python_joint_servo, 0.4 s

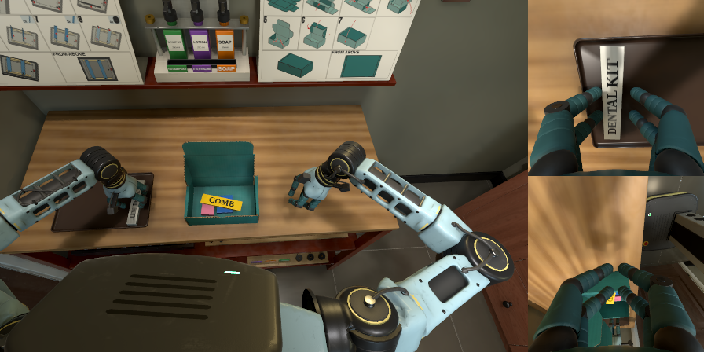R joints 54 74 -61 121 -87 76 49, 401 -225 906, 1 34 -94, -99 11 3, 6, tips 18 -11 131, 19 11 131, -19 11 131, -19 -11 131. L joints 66 58 -84 99 75 -78 -51, 465 274 807, 0 0 -100, 5 100 0, 37, tips 19 27 131, 19 -26 131, -19 -26 131, -19 27 131. Torso joints 677. Base. Camera 89 -58 1637, 47 -9 -88, -8 -100 6
right.servo_j([0.947, 1.287, -1.057, 2.105, -1.511, 1.327, 0.858])
right.gripper.move(0.006)
right.move_thumb(0.018, -0.011, 0.131)
right.move_index(0.019, 0.011, 0.131)
right.move_middle(-0.019, 0.011, 0.131)
right.move_ring(-0.019, -0.011, 0.131)
left.servo_j([1.148, 1.014, -1.461, 1.735, 1.309, -1.357, -0.882])
left.gripper.move(0.037)
left.move_thumb(0.019, 0.027, 0.131)
left.move_index(0.019, -0.026, 0.131)
left.move_middle(-0.019, -0.026, 0.131)
left.move_ring(-0.019, 0.027, 0.131)
torso.move(0.677)
base.move(0.000, 0.000, 0.000)

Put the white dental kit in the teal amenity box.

right.move_thumb(0.018, -0.011, 0.132)
right.move_index(0.019, 0.011, 0.132)
left.servo_j([1.130, 0.998, -1.469, 1.720, 1.294, -1.338, -0.877])
left.move_ring(-0.019, 0.027, 0.132)
